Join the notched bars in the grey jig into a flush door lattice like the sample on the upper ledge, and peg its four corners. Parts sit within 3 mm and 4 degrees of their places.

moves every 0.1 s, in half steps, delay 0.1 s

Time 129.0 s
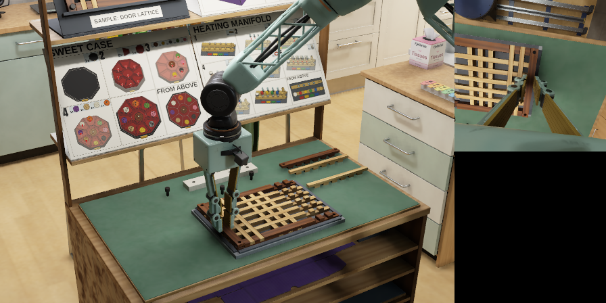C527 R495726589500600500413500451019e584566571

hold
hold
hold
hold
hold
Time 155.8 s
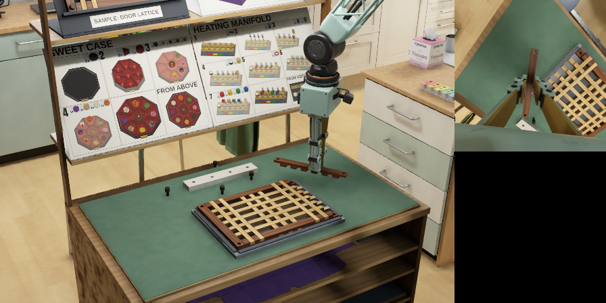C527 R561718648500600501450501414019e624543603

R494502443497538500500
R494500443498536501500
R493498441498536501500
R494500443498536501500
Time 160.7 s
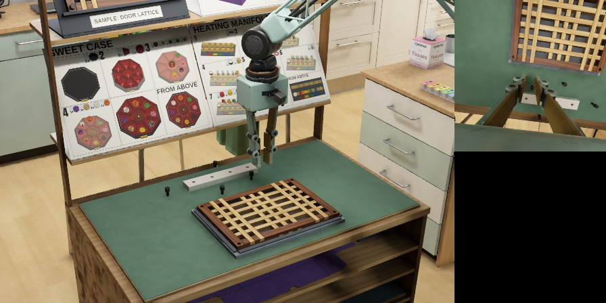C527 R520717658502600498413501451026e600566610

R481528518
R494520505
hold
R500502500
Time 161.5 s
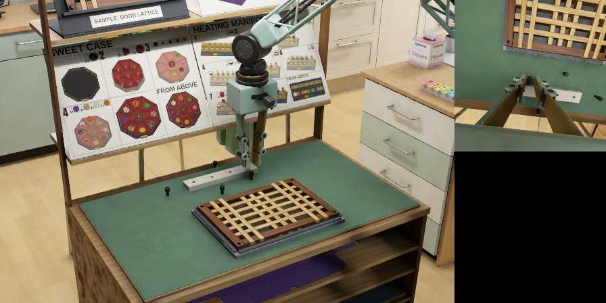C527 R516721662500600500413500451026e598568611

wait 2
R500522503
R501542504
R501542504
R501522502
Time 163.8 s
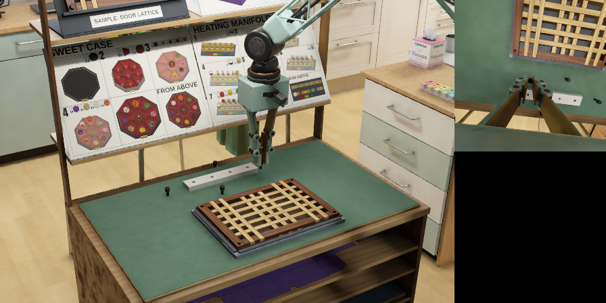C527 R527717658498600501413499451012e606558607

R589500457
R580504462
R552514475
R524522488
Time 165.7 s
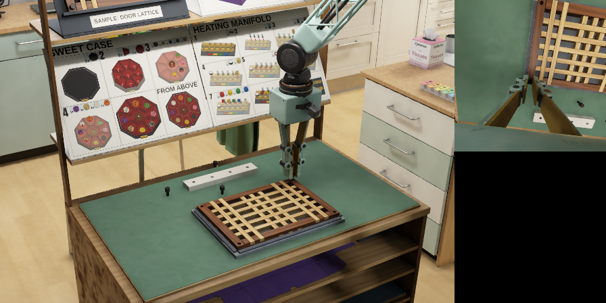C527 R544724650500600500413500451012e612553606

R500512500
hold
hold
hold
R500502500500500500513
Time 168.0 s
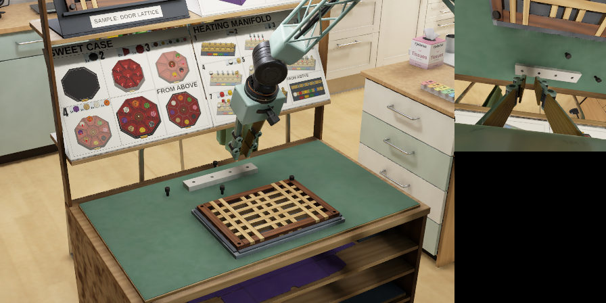C527 R505716669478589541412500452026e600559597

R431514542524500514500
R440538547519498510500
R458544543
R479532528507500505500
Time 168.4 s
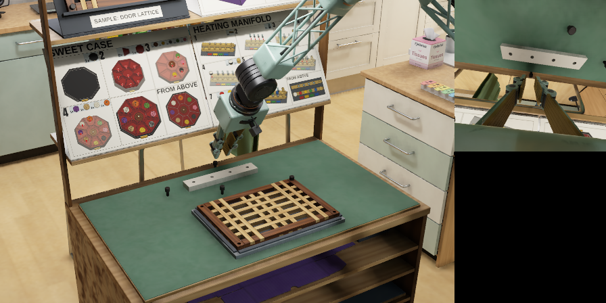C527 R493722678473582550413501452026e591569600

R490516513
R495510507
hold
hold
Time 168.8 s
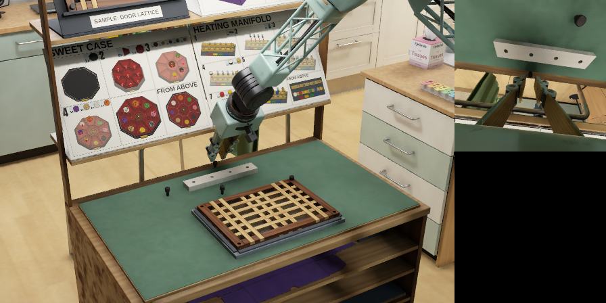C527 R491725680472581551412500452026e589571601

hold
hold
hold
hold
hold
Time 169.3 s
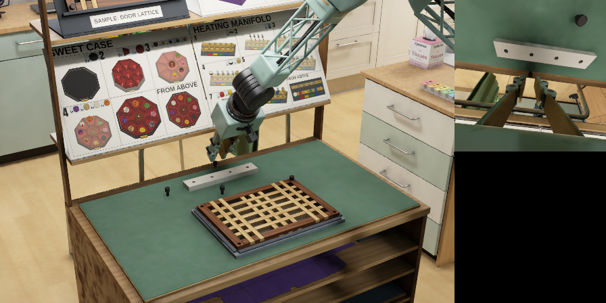C527 R491725680472581552412500452026e589571601

R495518509
R492534519
R492536519
R495518512
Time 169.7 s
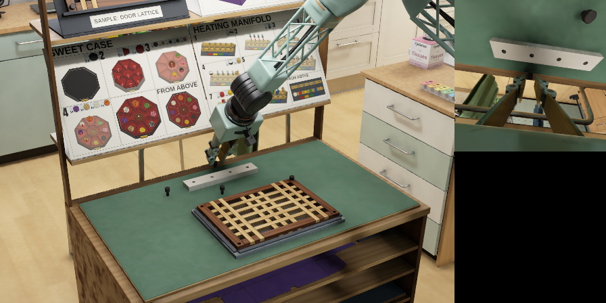C527 R490730682472581551412501452025e587576603

hold
hold
hold
R500500500500500500475
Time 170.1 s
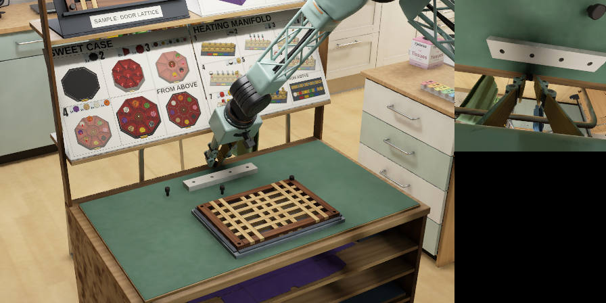C527 R490731683472581552412500452026e586576604

hold
hold
hold
hold
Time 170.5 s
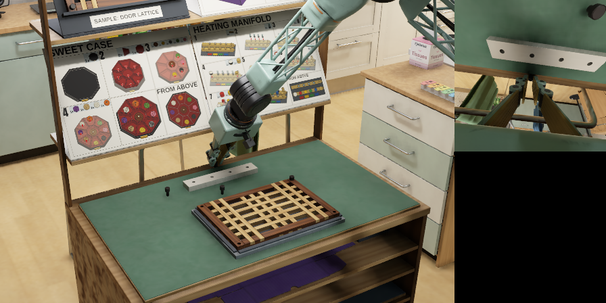C527 R490731683472581552412500452013e586576604

hold
hold
hold
R504472492
R509446480
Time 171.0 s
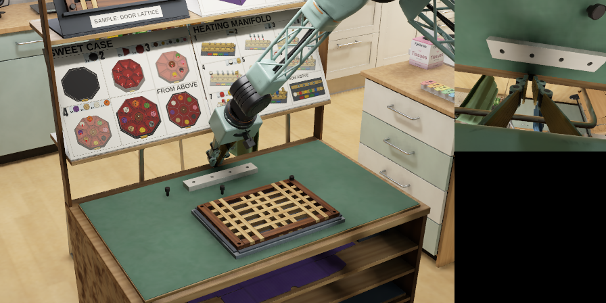C527 R490729683472581552412500452012e587575603

R520428455
R525436436499500498500
R522458414
R515484399
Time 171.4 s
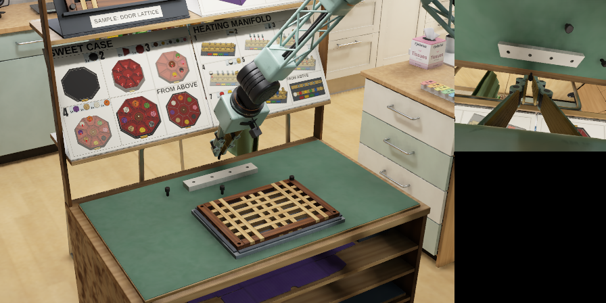C527 R494716670470580552413499451012e594563594

R510504393
R512502392
R513502390
R513504390
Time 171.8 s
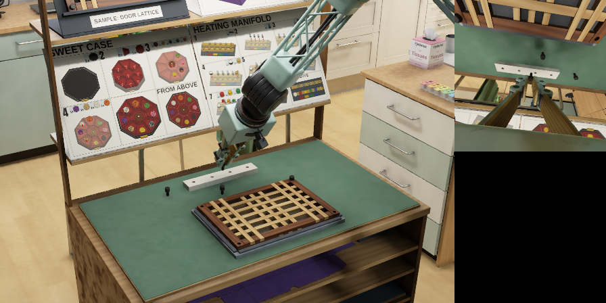C527 R497716647471580552413500451012e594558580

R513502390
R513502390
R513504390
R512502392
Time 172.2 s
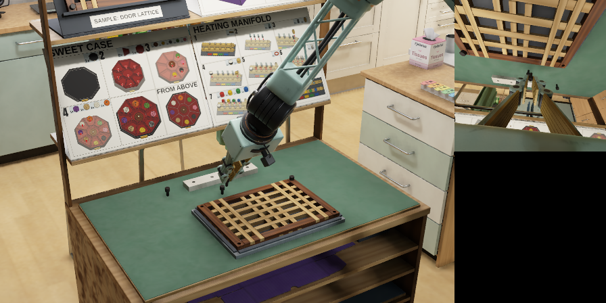C527 R499716625471580552413500451012e595554567

R513502390
R513502390
R512504392
R512502392
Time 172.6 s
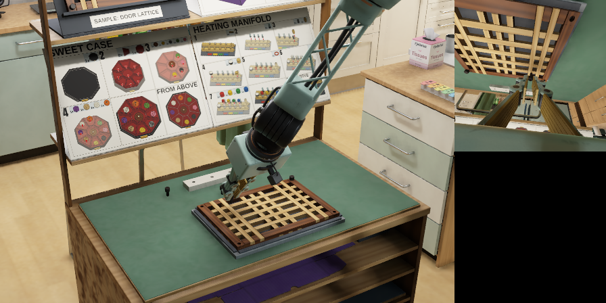C527 R502716602471580552413500451012e595552553

R512502392
R513502390
R511502395
R511506403
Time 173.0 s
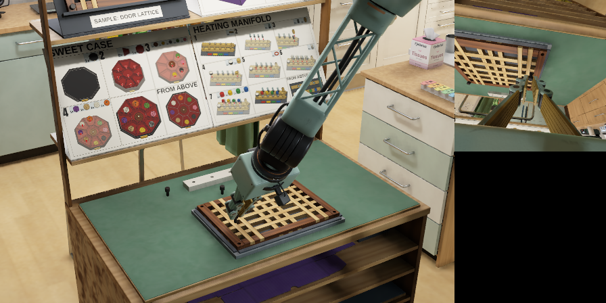C527 R504716580471580552413500451012e596551539

R508516434
R504526468
R502522490
R502510499
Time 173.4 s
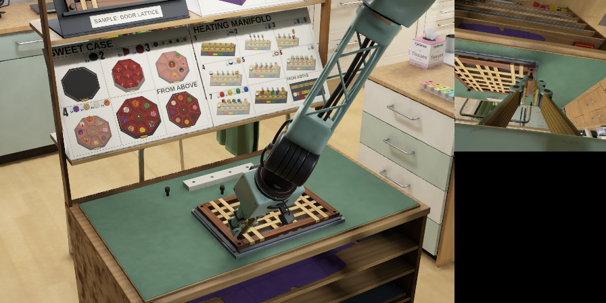C527 R506719570472581552412500452012e595553534

R500504500
hold
hold
hold
hold
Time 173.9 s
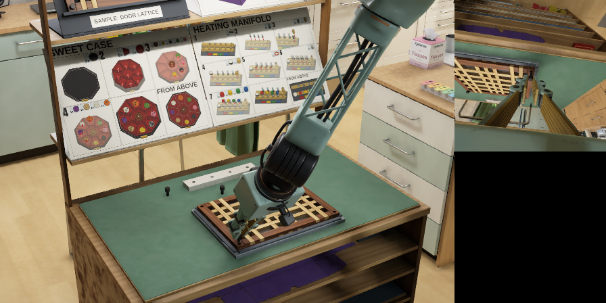C527 R506720570472581551413500452012e594553534

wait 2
R501504502
R501508502
R501514502
R500518500
R500520500
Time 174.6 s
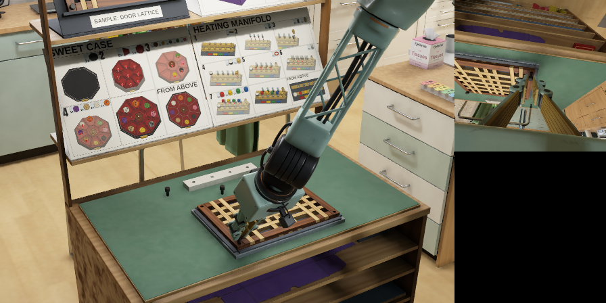C527 R506722571472581551412500452012e593555534

R500516500
R500510500
hold
hold
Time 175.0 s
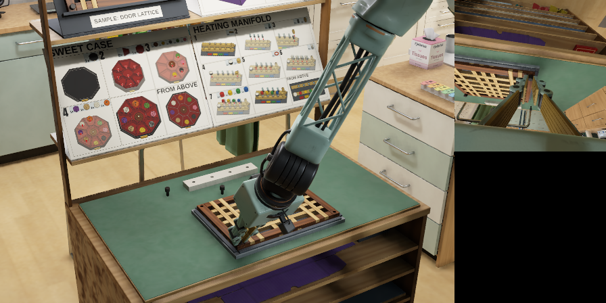C527 R506725571472581552413500452012e591556534

R500502500500500500513
hold
hold
hold
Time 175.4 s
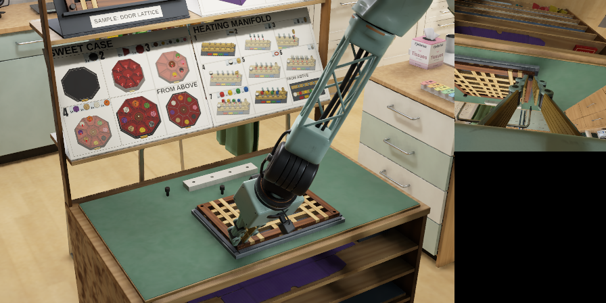C527 R506725570472581552413500452025e591556534

hold
hold
R493470514496500498500
R480442529492500496500
R462448557486500493500
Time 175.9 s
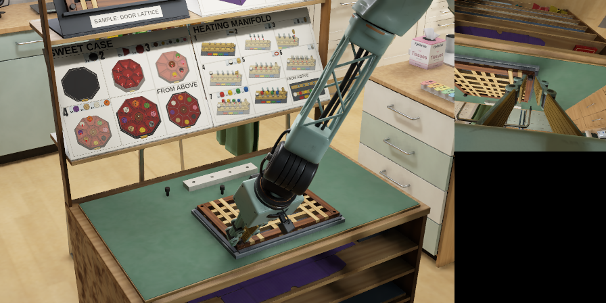C527 R504721572472582551413500451025e595553537

R444482577482500491500
R433502592480500488500
R435498590478500489500
R435498590480498491500
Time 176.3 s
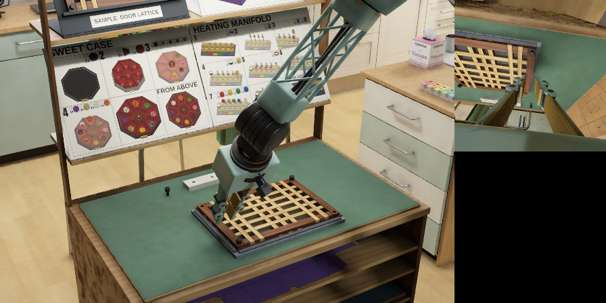C527 R493716588480589540412501452025e591556553

R436498592481498492500
R436500592479500494500
R436500592479500494500
R436500592481498492500
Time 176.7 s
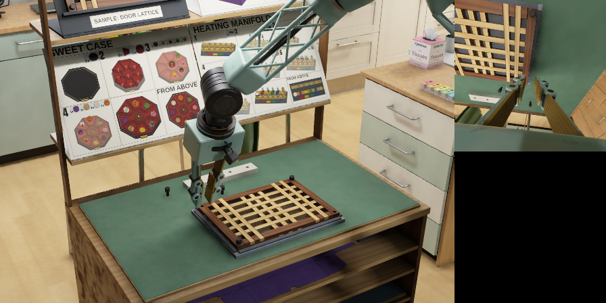C527 R480716607488596525412501452025e583567570

R436500589481498492500
R438502588482500494500
R441504585482500494500
R447504575485500494500
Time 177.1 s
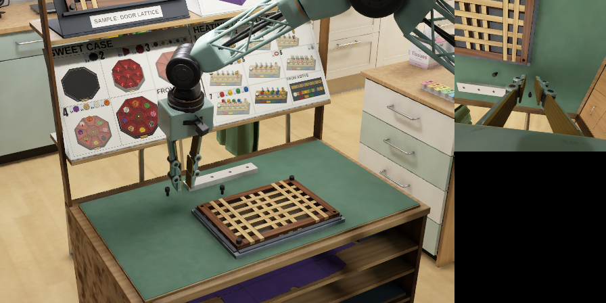C527 R466715625495599511412501452025e572586587

R452510568486500496500
R459512557490500498500
R472524541494500499500
R487534519497500500500
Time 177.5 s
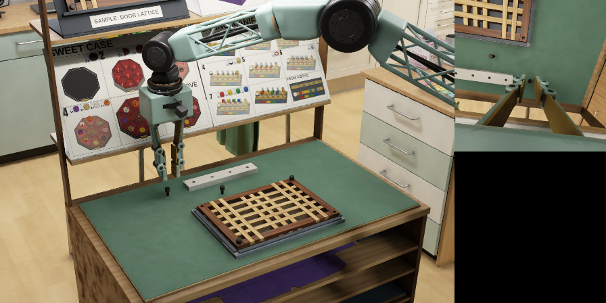C527 R457717639500600500413500451025e564608599

R497526505
R500512503
R500502500
hold
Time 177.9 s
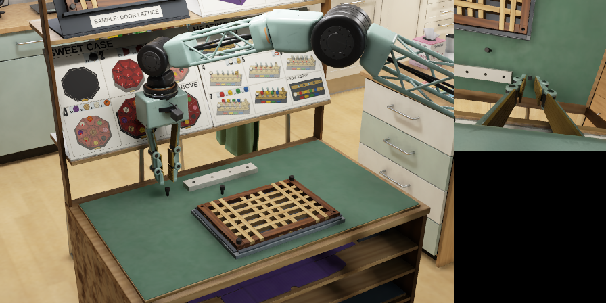C527 R456721640500600499413500451025e563611599

hold
hold
hold
hold
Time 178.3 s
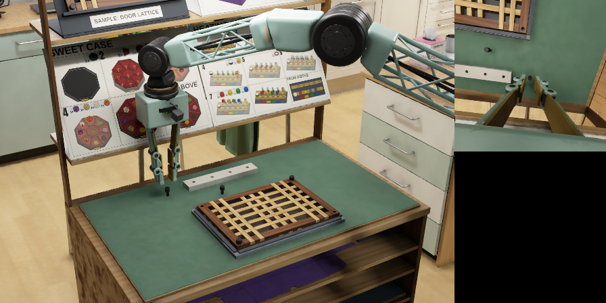C527 R456721640500600500413500451025e563610599

hold
R503522500
R503542500
R503544500
R500526500
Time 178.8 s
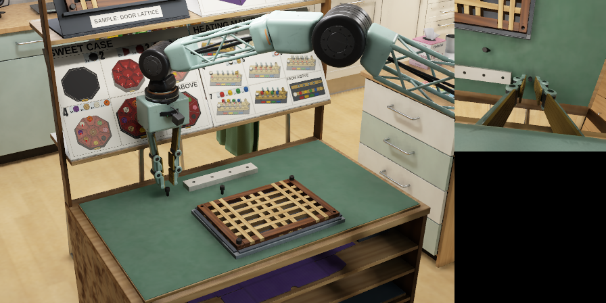C527 R456727640500600500413500451025e563613600

hold
hold
R500500500
R500500500500500500475
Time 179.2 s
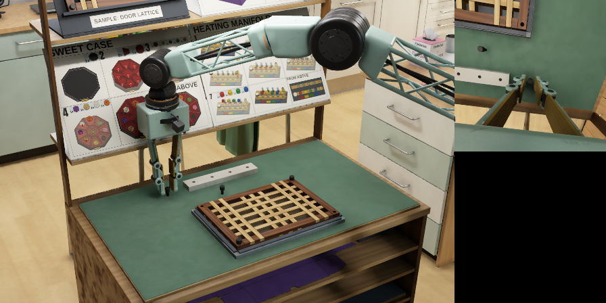C527 R456729640500600500413500451025e563613600

hold
hold
hold
hold
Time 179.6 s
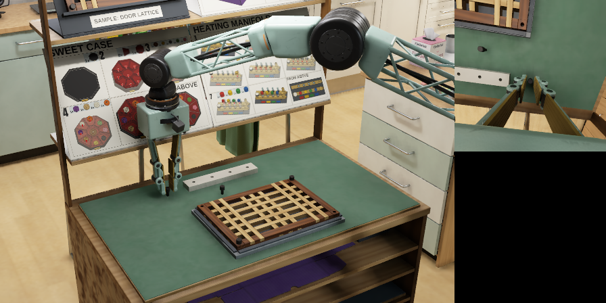C527 R456729640500600500413500451013e562613600

hold
hold
hold
R502462499
R508428494
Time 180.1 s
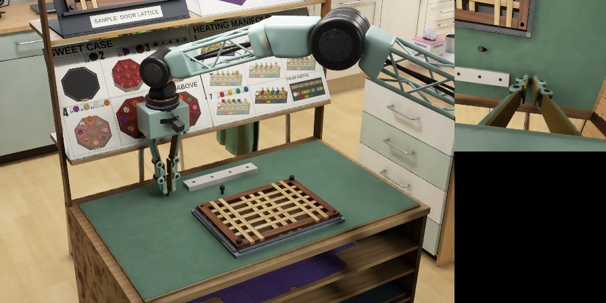C527 R456728640500600500413500451012e563612600

R531430469
R554468443
R571490426
R576490422
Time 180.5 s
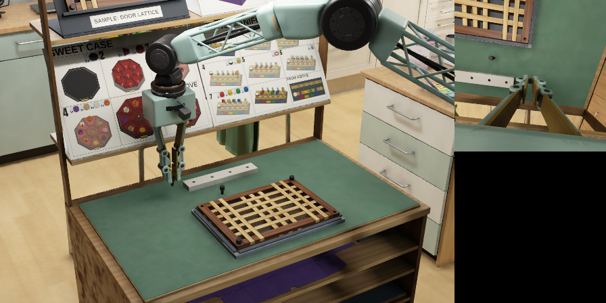C527 R464718632499600500413499451012e571591593

R574494423
R571500429
R549510449
R525522474
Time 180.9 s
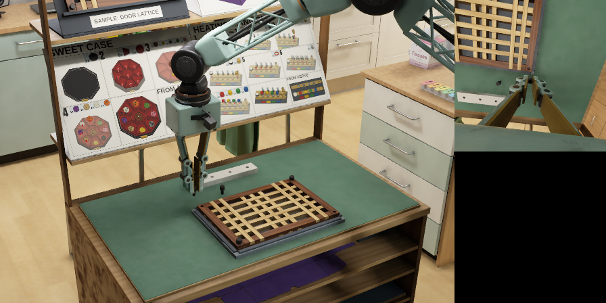C527 R479717617498600501413499451012e580575584

R509522492
R502512499
hold
hold
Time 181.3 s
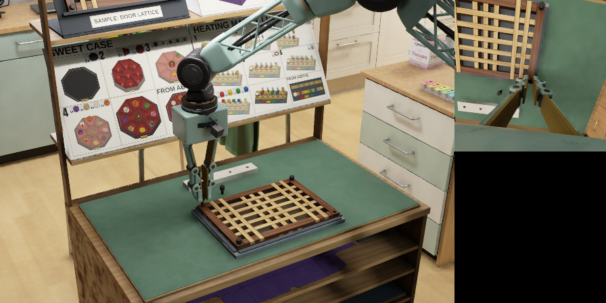C527 R481720615500600500413500451012e579576585

hold
hold
R500502500
hold
hold
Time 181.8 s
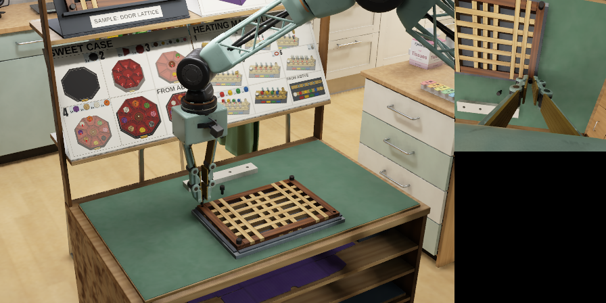C527 R481721615500600500413500451012e579577585

hold
R500504500
R500508500
R500514500
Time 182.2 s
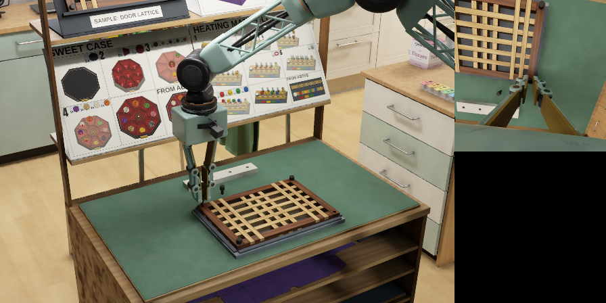C527 R481721615500600500413500451012e578577585

R500518500
R500520500
R500518500
R500510500
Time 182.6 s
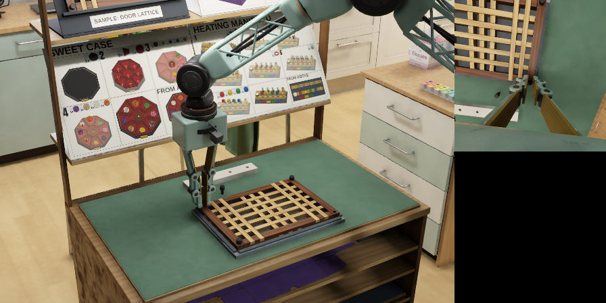C527 R481725615501600500413500451012e577579585

hold
hold
R500502500500500500513
hold
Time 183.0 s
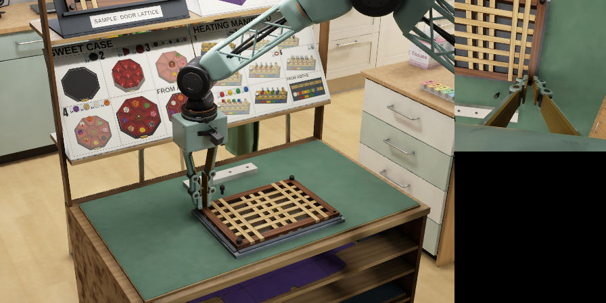C527 R481726615500600500413500451015e577579585

hold
hold
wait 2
R509472521
R520448543
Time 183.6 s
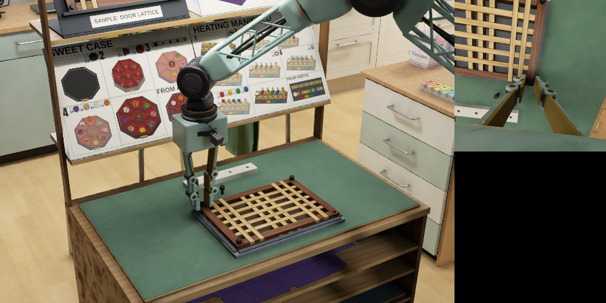C527 R481726615500600500413500451026e578578586

R536448572
R544476588
R550494599
R547496591
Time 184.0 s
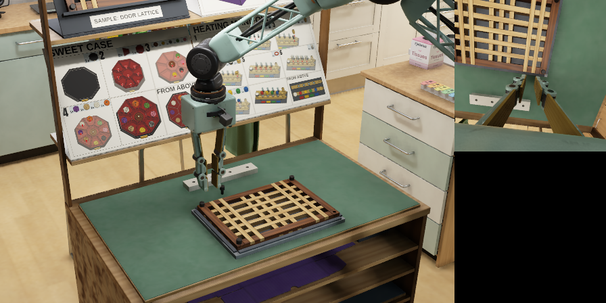C527 R489717631500600500413500451026e585573595

R533512561
R514528530
R504526507
R501512502
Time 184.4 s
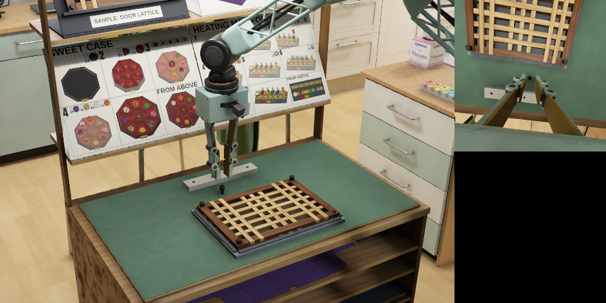C527 R495720642500600499413499451026e586575600

hold
hold
hold
hold
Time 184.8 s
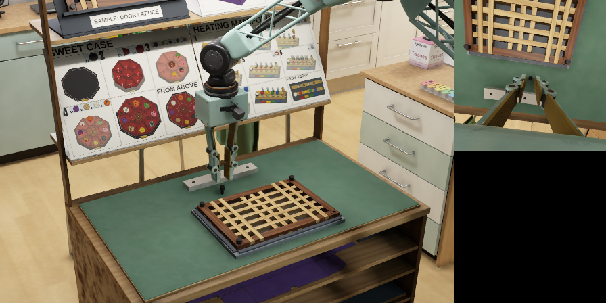C527 R495721642500600500413500451026e586575600

hold
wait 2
R500522500
R498542501
R498544501
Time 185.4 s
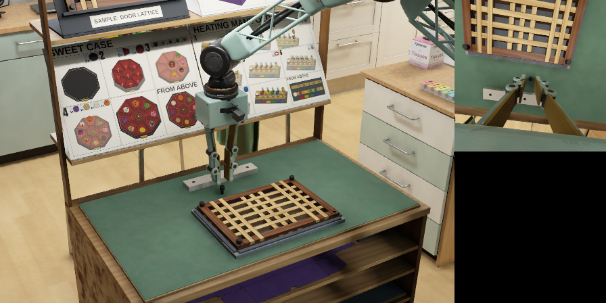C527 R495725642500600500413500451026e585577601

R500524500
R500506500
hold
hold
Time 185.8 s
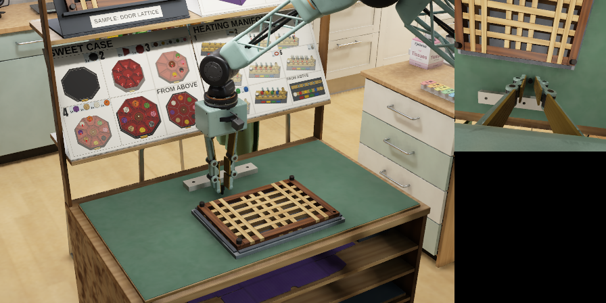C527 R495729642500600500413500451026e583578601

R500500500501500502475
hold
hold
hold
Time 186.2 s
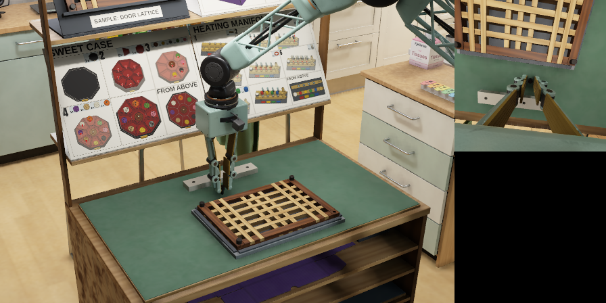C527 R495729642500600500413500451013e584578601

hold
hold
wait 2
R502462499
R509430495
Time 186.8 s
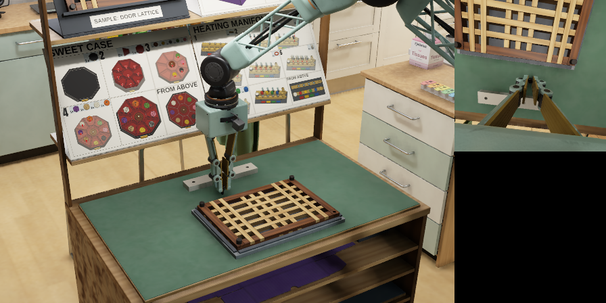C527 R495728642500600500413500451013e585577601

R540430480
R572468464
R592490455
R598494453
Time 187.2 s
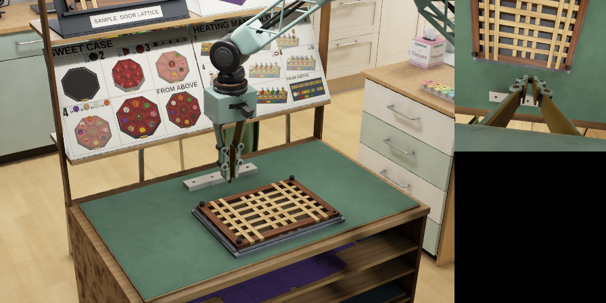C527 R505717637498600501413499451013e595562595

R600500451
R600500451
R600498454
R600500454
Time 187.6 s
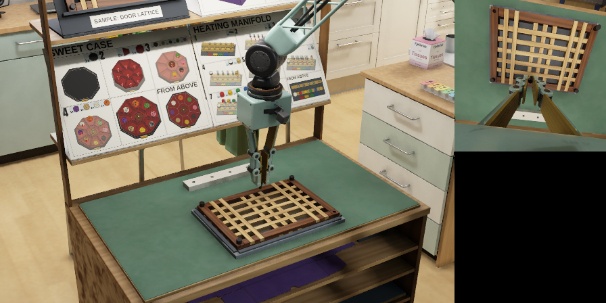C527 R526717627497600501413498451013e607549590

R598500453
R598500453
R598498453
R598500453
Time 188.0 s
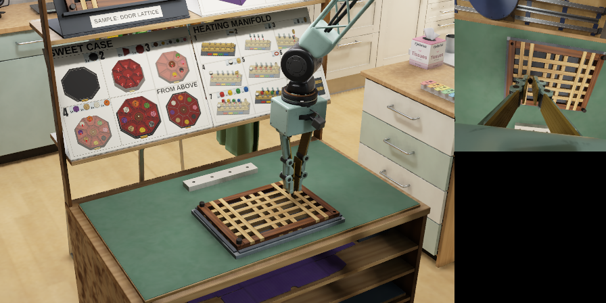C527 R547717617498600501413499451013e618540584

R595500455
R588504459
R561514470
R530522486
